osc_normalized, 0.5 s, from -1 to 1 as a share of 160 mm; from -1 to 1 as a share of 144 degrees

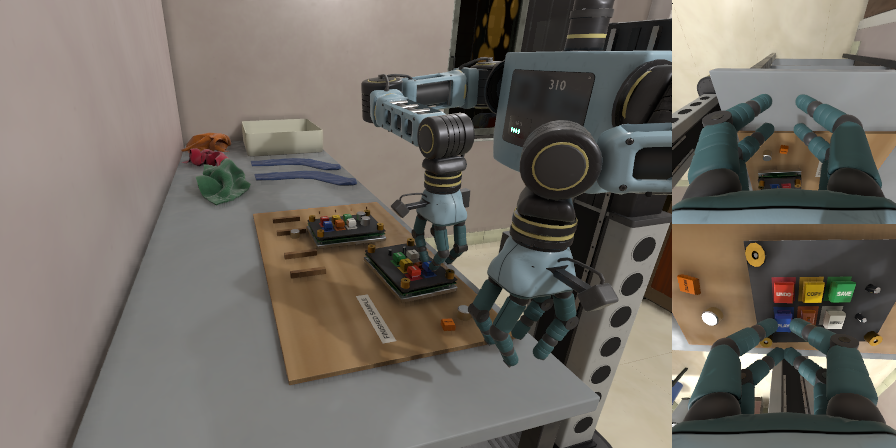R 346 73 67, -7 -1 -100, 7 -100 1, 11, tips 19 -14 131, 19 14 131, -19 6 130, -19 -6 130. L 387 327 91, 0 0 -100, 100 -1 0, 24, tips 18 20 131, 19 -20 131, -19 -19 131, -19 20 131. Base. Camera 693 629 403, -25 -89 -39, -96 27 0

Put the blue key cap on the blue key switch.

[0.007, -0.006, -0.010, 0.000, 0.002, 0.005, 1.00, 0.000, 0.000, 0.000, 0.000, 0.000, 0.000, 0.000, 0.000, 0.000, 0.000, 0.000, 0.000, 0.000, 0.000, 0.000, 0.000, 0.000, 0.000, 0.58, 0.000, 0.000, 0.000, 0.000, 0.000, 0.000, 0.000, 0.000, 0.000, 0.000, 0.000, 0.000, 0.000, 0.000, 0.000]
